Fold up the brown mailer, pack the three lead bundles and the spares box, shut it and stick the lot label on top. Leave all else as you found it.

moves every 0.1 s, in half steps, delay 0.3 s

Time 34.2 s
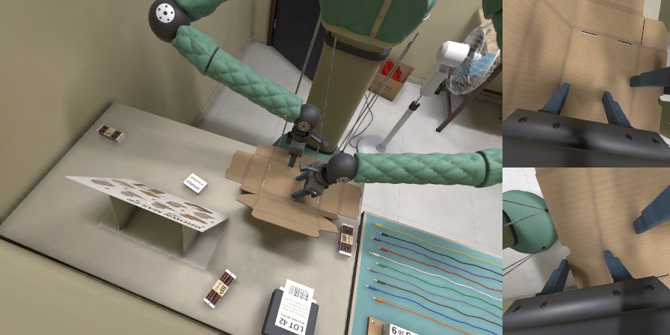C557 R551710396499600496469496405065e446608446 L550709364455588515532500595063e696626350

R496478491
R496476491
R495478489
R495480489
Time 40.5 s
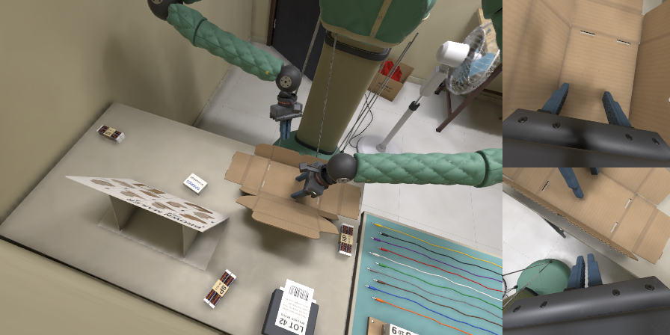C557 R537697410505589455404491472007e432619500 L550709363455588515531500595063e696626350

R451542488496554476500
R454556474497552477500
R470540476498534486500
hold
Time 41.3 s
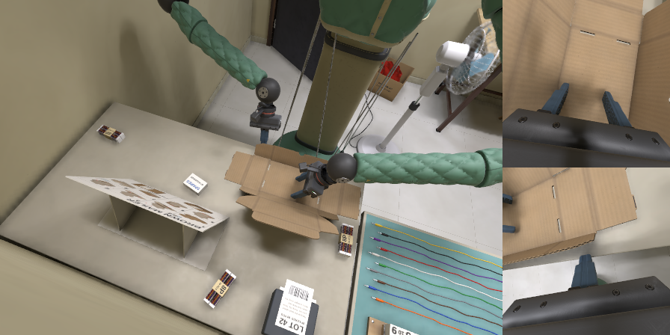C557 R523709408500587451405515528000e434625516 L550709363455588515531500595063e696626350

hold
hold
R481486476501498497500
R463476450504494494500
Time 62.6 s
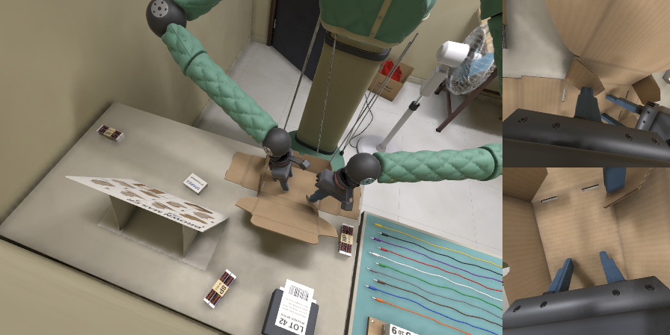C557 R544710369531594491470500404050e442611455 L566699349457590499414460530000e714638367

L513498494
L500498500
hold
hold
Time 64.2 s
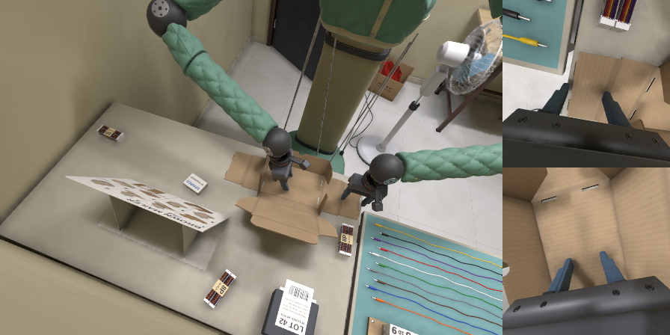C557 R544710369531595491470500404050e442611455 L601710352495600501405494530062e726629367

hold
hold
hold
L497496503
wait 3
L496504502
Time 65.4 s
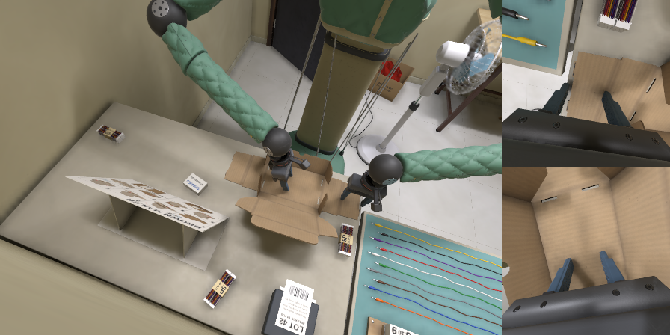C557 R544710369531595491470500404050e442611455 L600710352495600501405495530063e725630367

R508514499 L483502507
L485498506
L485494506
L485486506
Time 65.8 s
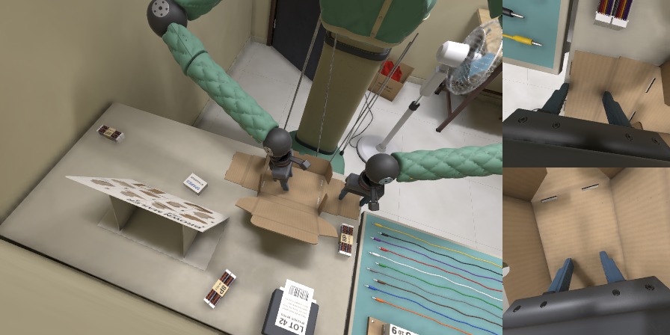C557 R544710369530595491470500405050e442611454 L599710353496600501405496530063e724631366

R509514500 L485478506
L486472508
L486472508
L485476506
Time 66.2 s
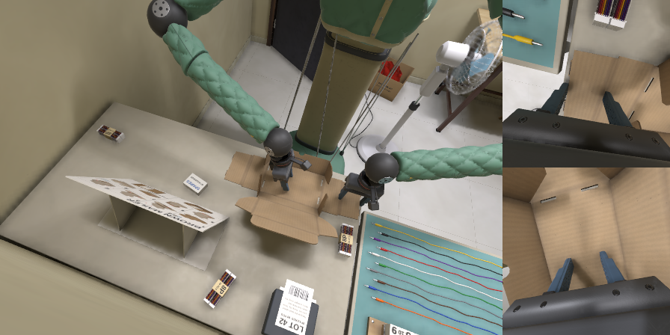C557 R544710369530595491470500405050e442611454 L598708353497600501405496530064e723630366

L483478507
L483480507
L482480508
L482484508
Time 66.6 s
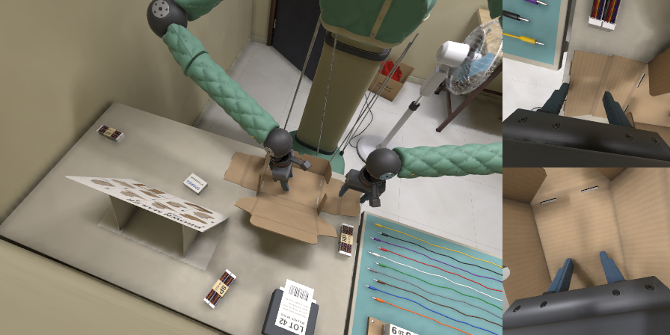C557 R544710369530595491470500405050e442611454 L597703353497600501405496530064e723629365

L480484509
L480486509
L483490507
R503514503 L514512498
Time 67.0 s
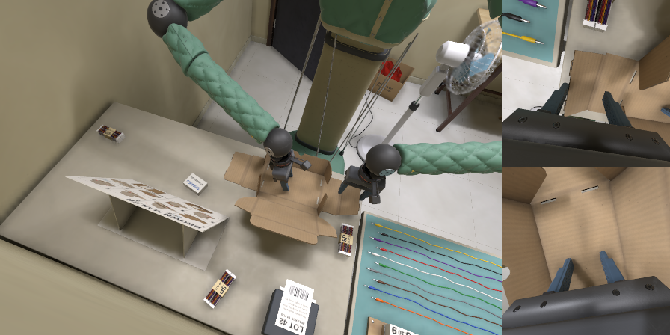C557 R544710369530595491470500405050e442611454 L595700354497600501405496529064e722629364

R500514504 L545538489
R500514504 L542558491e529496516
L516560497e502510510
L491538504
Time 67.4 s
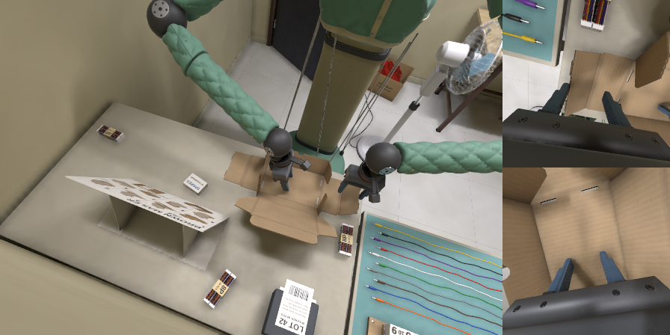C557 R544710369531595490470500405050e442611455 L600704353496600501405495530062e725629365

R500514504 L485514506
R502514504 L485496506
R503514503 L489490505
L493482503
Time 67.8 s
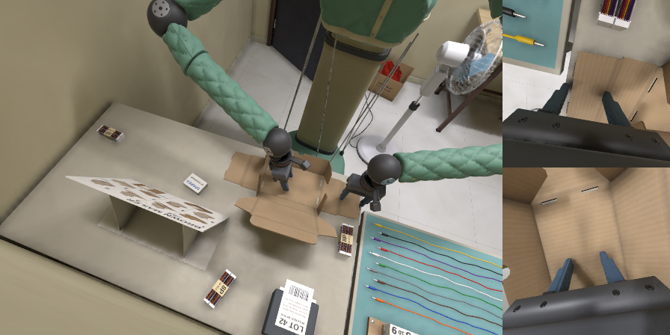C557 R544710369531595490470500405050e442611455 L599710353496600501405495530062e724630366

L491472504
L487464506
L483460505
L477456508
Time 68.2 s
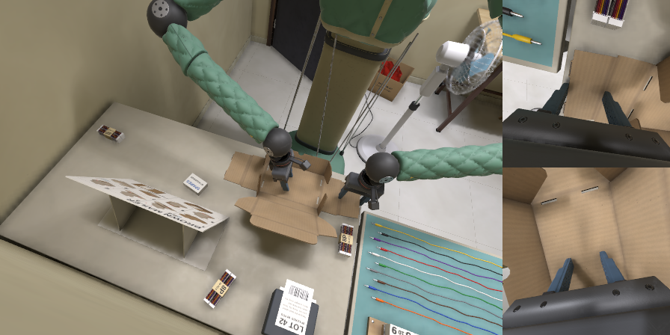C557 R544710369531595491470500405050e442611455 L598708353495600501405495530063e724630366

R502514504 L472454510500502500483
R500514504 L472456510
L475464508499500498469
R498514505 L479480507498500496500
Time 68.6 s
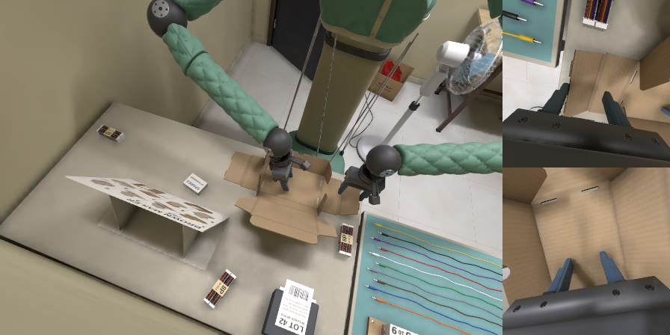C557 R544710369531595490470500405050e442611455 L594699354496600501405495530063e721629364

L485504506498500494486
L497536503498500494500
L507562501498500496496e489516505
L508564499
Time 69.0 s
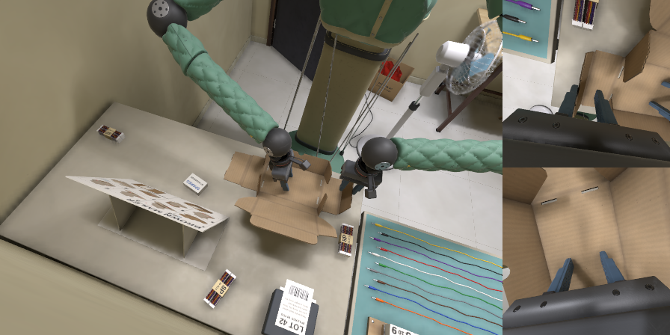C557 R544710369531594490470500405050e442611455 L590697355499600500405499530018e717631362

L503550501
L501530502
hold
hold
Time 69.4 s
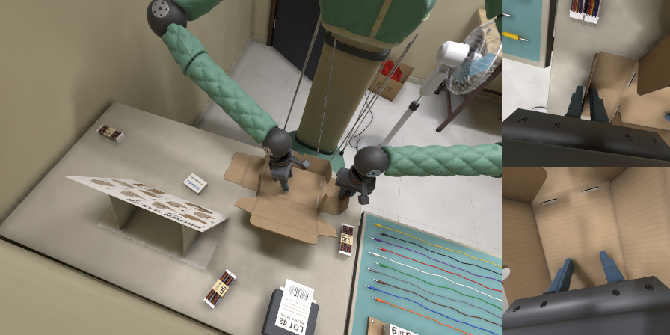C557 R544710369531594490470500405050e442612455 L592709355500600500405500530014e716634364

L499498503499500498486
hold
hold
hold
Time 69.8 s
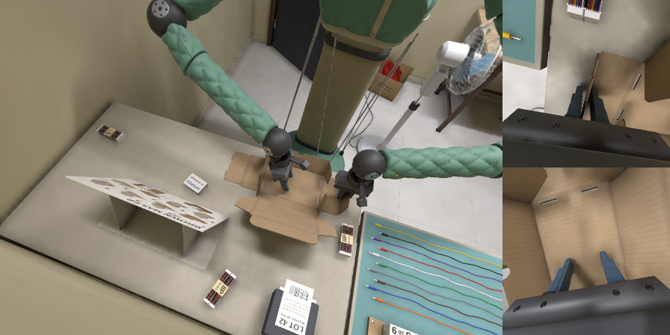C557 R544710369532594490470500405050e442612455 L592710355500600500405500530012e716634364

hold
hold
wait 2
L501484502
L498468501
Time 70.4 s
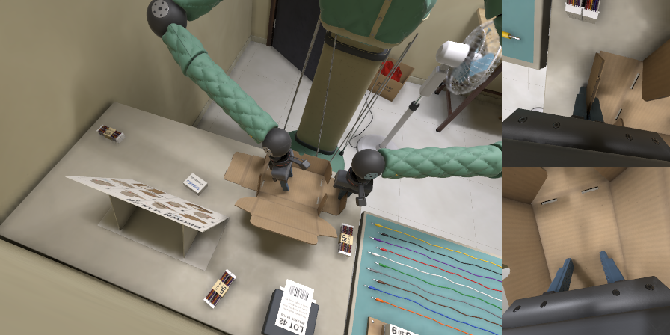C557 R544710369532594490470500405050e442612455 L591710355499600500405499530002e716634364

L493456503
L485454506
L477454508498500494500
L472456510496500491500
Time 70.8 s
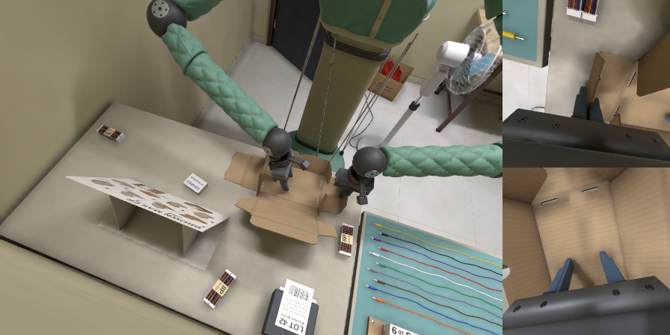C557 R544710369532594490470500405050e442612455 L591705356500600500405500530002e715633363

L464460511494502487500
L458466514494502487500
L454474515494500487500e426510475
L453482516495500489500
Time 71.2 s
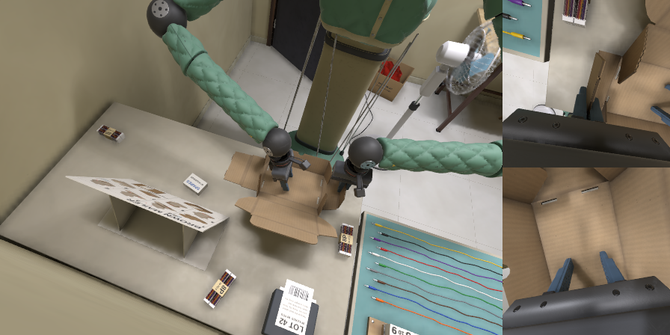C557 R544710369532594490470500405050e442612455 L586697357506600498405507530002e708634359

L451490517496502491500
L453496516496502491500
L468500512
L485502506
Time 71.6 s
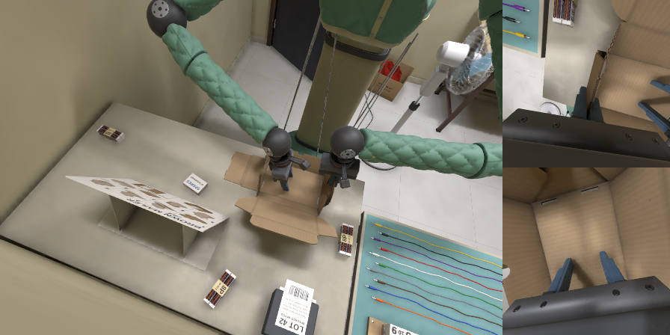C557 R544710369532594490470500405050e442612455 L577692360516599495406516529002e694636355

hold
hold
L532502493502500510518
L562500482505500517540
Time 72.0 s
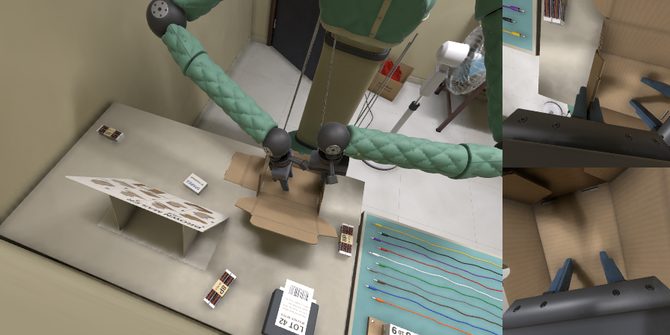C557 R544710369532594490470500405050e442612455 L573692361519598494406519529002e688638355

L576478478505500522540
L570452476505500522530e606450509
L565442470501500517500e594442505
L563454460495500513490
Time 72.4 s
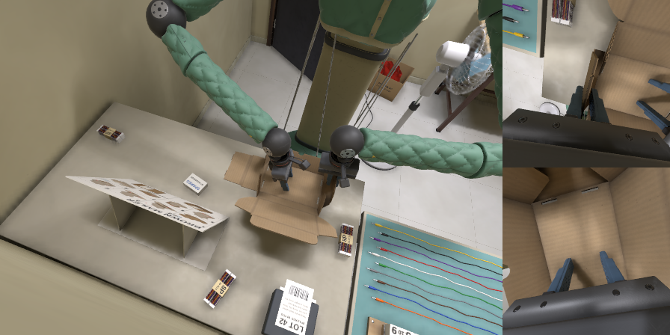C557 R544710369532594490470500405050e442612455 L584690358507600497405508530043e703634357

R498512505 L564476461493500514500
R498510505 L564498468493500518482
R498508505 L545530483493500525500
R498502505 L522552495494500527500
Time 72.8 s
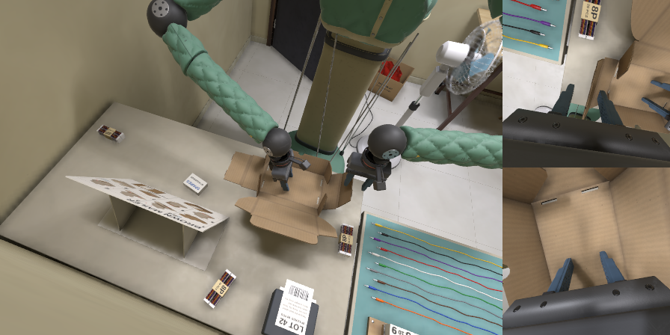C557 R544710369532594490470500405050e442611455 L596682351497600495405499530044e723623360

R498482505 L505542502497500519500
R496456506500500500517
R492422506e483458496
R486406508501500502531
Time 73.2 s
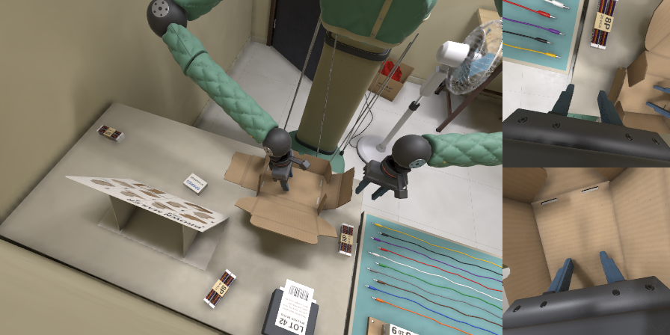C557 R544709369531595491470500405050e442611456 L602690348481598492406485530027e736620368

R478402510501500506500
R466420512502500510515
R439452515504500524500
R412486518506502539510e489454490
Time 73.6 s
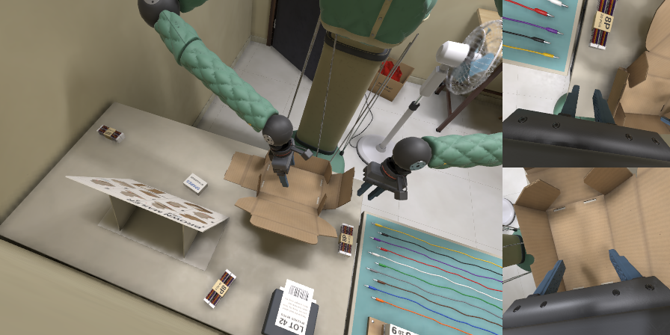C557 R541690370528595491470500405092e437601457 L602690348481598492406484530026e737619368

R411514521505502541500e496468486
R425528517504500533500e502486488
R455524513504500520500
R481510506502500510500
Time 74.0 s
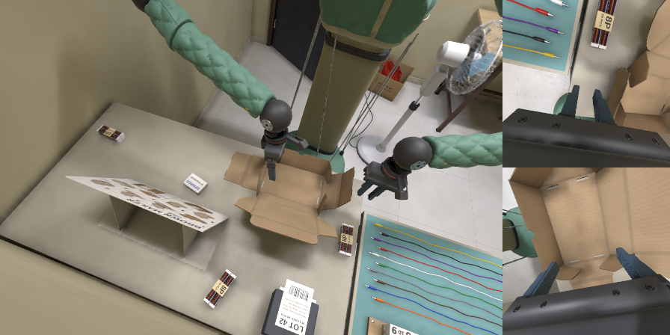C557 R525688374505600494470495405107e433592457 L602690348481598492406484530026e737620368

R497500503
hold
hold
hold
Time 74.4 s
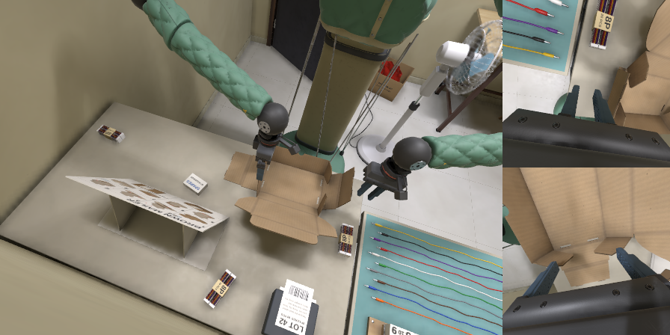C557 R521690374498600495470495405107e434592456 L602690348481598492406484530026e737620368

R499504503
R497508503
R495510504
R497508503500500500490
R500508504
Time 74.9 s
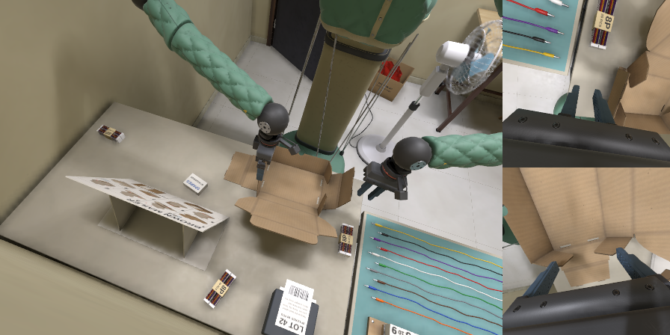C557 R521691374498600495470495405107e434592457 L602690348481598492406484530026e737620368

R504510505497500499481
R506510504
R506510504498500501492
R507512506498500501500
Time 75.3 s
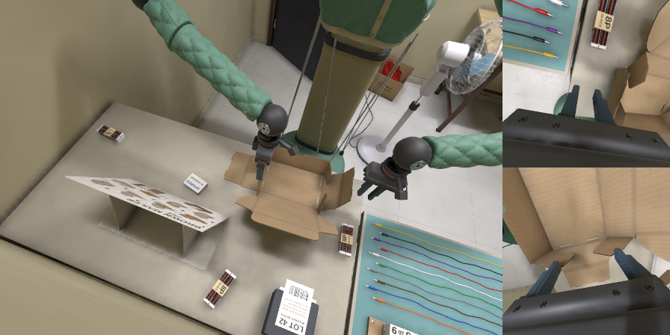C557 R521692375498600494470494405087e434593457 L602690348481598492406484530026e737620368

R505512507498500501492
R506514508
R507512506500500500493
R508514508
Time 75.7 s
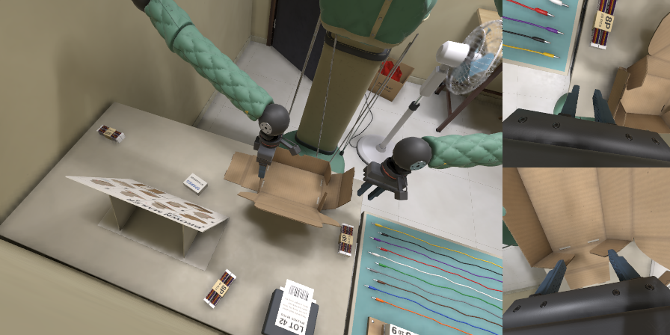C557 R522693374497600492470492405070e434593457 L602690348481598492406484530026e736620368

R505512507499500498493
R506514508497500499500
R505514507498502501494
R506514508
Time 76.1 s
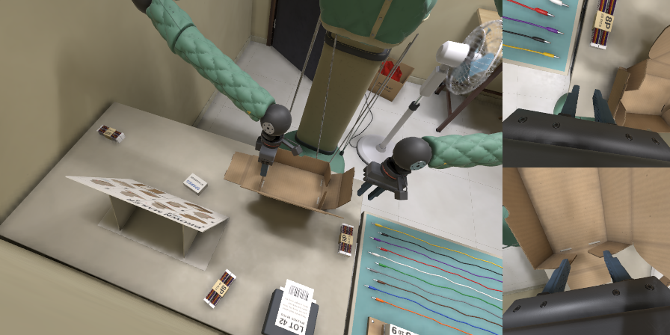C557 R523694375498600492471492405055e435594456 L602690348481598492406484530026e736620368

R505514507500500500494
R505516507
R505514507502500499496
R505516507504500498500
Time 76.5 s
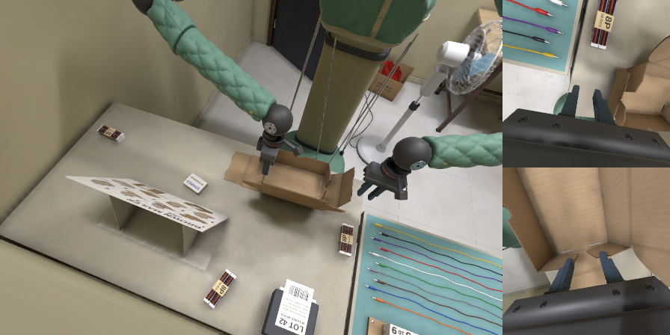C557 R524695375497600491470490405040e435595456 L602690348481598492406484530026e736620368

R505516507504500498495
R505516507504500498500
R505516507506500498497
R505518507507500497500
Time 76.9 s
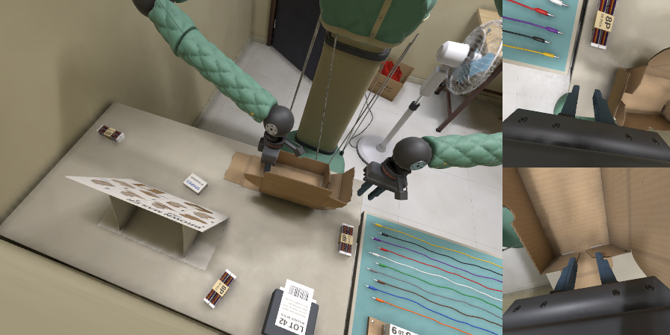C557 R525696375497600492470491405029e436596455 L602690348481598492406484530026e736620368

R505516507507500497500
R505518507509500496500
R503518507510500498500
R501518508508500499500
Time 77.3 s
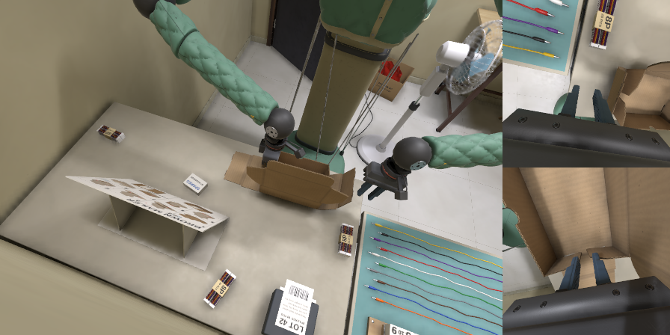C557 R526696375499600496470496405024e437597454 L602690348481598492406484530026e736620368

R499516507504500498497
hold
hold
R498512505500500500503
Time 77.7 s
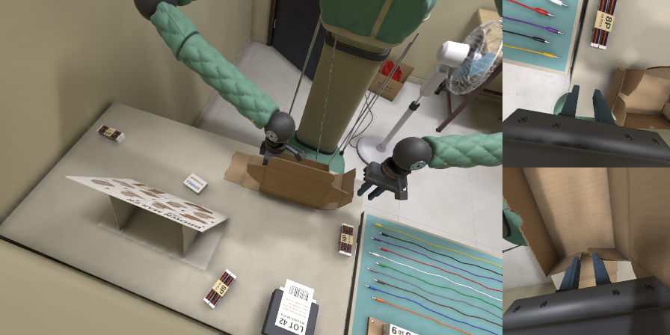C557 R527697375500600500471500404020e437597452 L602690348481598492406484530026e736620368

hold
hold
L472486510501498508504
L444476518501498517519
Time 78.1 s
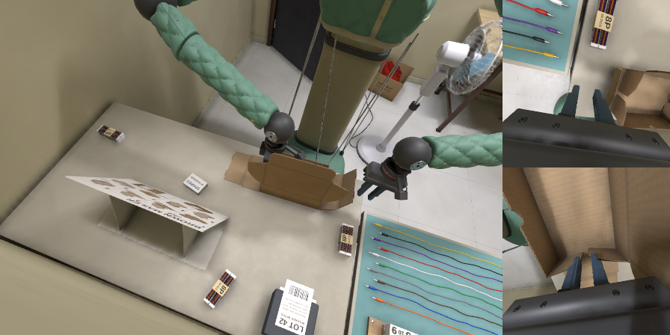C557 R527697375500600499471500404020e437597452 L602690348481598492406484530026e736620368

R496512506 L433480520499498522500e473522494
L437492521497498523524e477526501
L440506522490498517500e469538505
L443516520485496511500
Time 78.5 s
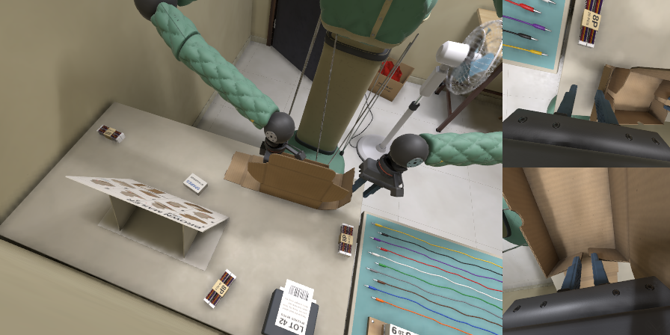C557 R527697375501600499471500404020e437597452 L592687351470595491408473529055e734623368

L450520520483494507500
L455522517485494505500
L464520513487496506500
L469520513490496507489
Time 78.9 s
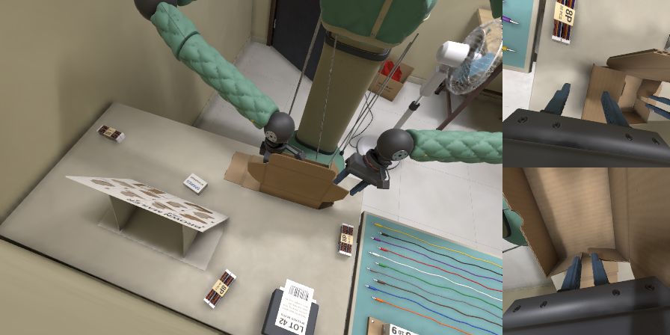C557 R527697375501600499471500404020e437597452 L581691354462591481409468529058e727631369

L474514511491496510500
L476508510494496511480
L476504510494498511500
L474502511493498509500
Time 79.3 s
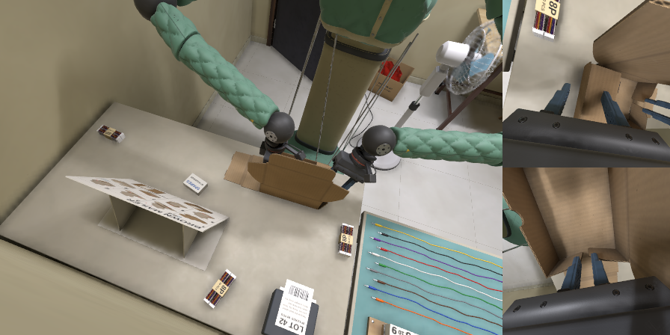C557 R527697375501600499471500404020e438597452 L575694356458587474410465528047e723638373

L482506508488496497500
L491510504479496483500e456524493
L496510502474496474500
L497514499471494473500
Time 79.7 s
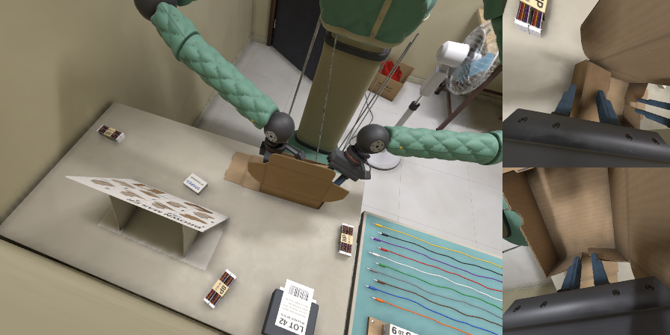C557 R527697375500600499471500404020e437597452 L570695358455583468412463528039e721643376

L497520497470494476497
L497524493469496479496
L498526490468498481509
L498524490469498485500e463518501
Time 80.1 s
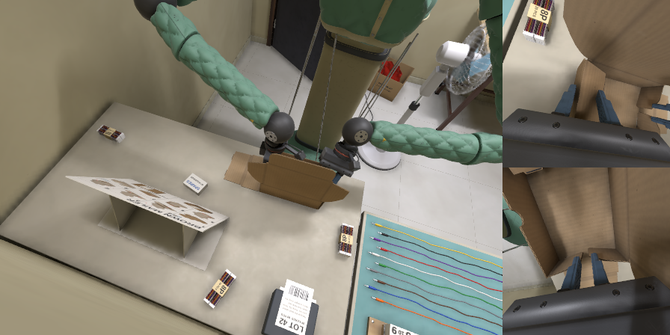C557 R527697375501600499471500404020e438597452 L569698357470582451406484530039e711649375

L499516494481498491500
hold
hold
hold
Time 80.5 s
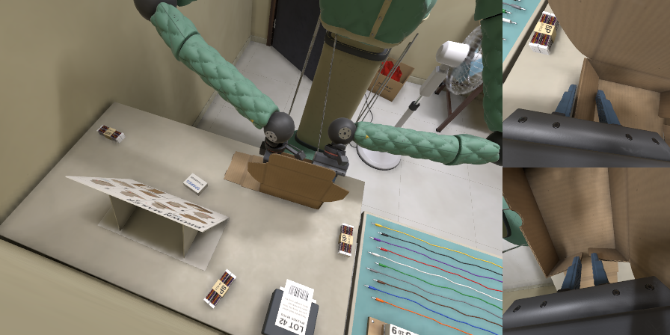C557 R527697375501600499471500404020e438597452 L569702355479573435405499530038e705653376

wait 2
L504500500498500501492
L509502496
L513502494497500499500
L515500494497500499492
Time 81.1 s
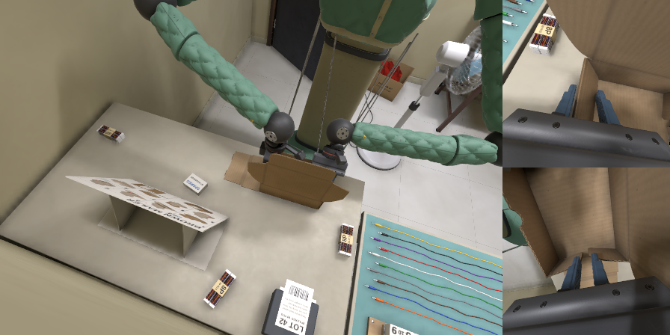C557 R527697375501600499471500404020e438597452 L569703355479573435405499530038e705653376

hold
L509498496497498499492
hold
L506498498499500498492
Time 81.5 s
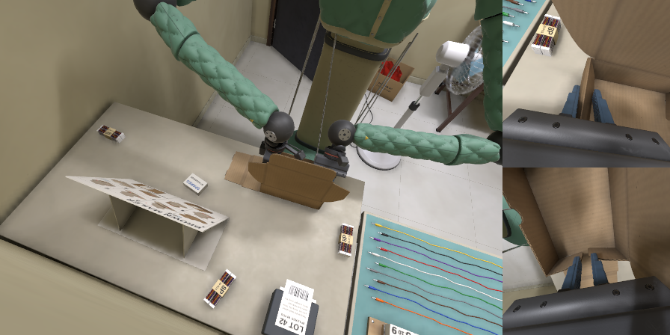C557 R527697375501600499471500404019e438597452 L570703355478572434405499531025e707652376

hold
L502498499499500498493
L502506499
L500514500
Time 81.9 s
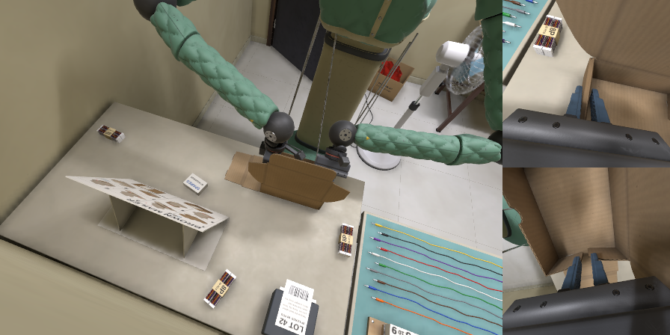C557 R527697375501600500471500404019e438597452 L571704354479572434405500531014e707652376

L500520500500498500495
L498526501
L496534502500500500496
L496538502e492506501
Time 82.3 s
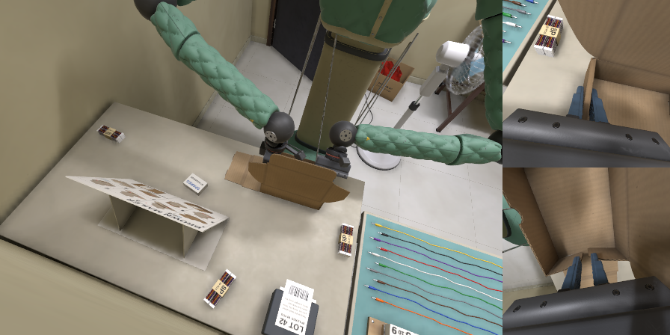C557 R527697375500600499471499404019e438597452 L572704354479572434405500530010e707652377

L496538502500502500497
hold
L496530500494500502500
hold
